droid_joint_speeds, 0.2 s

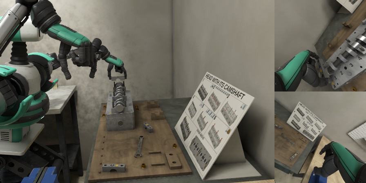R joints 121 87 -56 120 -81 107 -146, 348 -346 1216, 0 0 -100, 100 1 0, 30, tips 15 16 125, 15 78 126, 6 44 74, -10 40 66, -22 39 59. L joints 103 99 -74 128 72 -79 21, 427 417 1045, 1 30 -95, -100 4 0, 47, tips 15 -6 125, 15 -91 126, 6 -45 62, -10 -43 56, -22 -42 51. Torso joints 217. Base. Camera 466 -1036 1341, 5 97 -26, 100 -6 -5

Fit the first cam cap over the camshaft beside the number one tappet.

[0.00, 0.01, 0.00, 0.01, 0.00, -0.01, 0.00, 0.68, 0.000, 0.000, 0.000, 0.000, 0.000, 0.000, 0.000, 0.000, 0.000, 0.000, 0.000, 0.000, 0.000, 0.000, 0.000, 0.12, 0.16, -0.25, -0.29, -0.06, 0.21, -0.29, 0.67, 0.000, 0.000, 0.000, 0.000, 0.000, 0.000, 0.000, 0.000, 0.000, 0.000, 0.000, 0.000, 0.000, 0.000, 0.000, 0.002, 0.000, 0.000, 0.00]
